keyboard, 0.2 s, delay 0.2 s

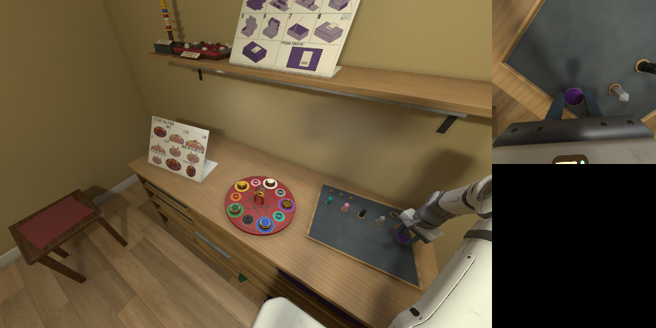R 635 686 340, 1 100 1, -33 -1 94, 37. Base. Camera 743, 0 65 76, 100 0 0

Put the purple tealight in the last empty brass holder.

> a43 r11 w18 q3 x3
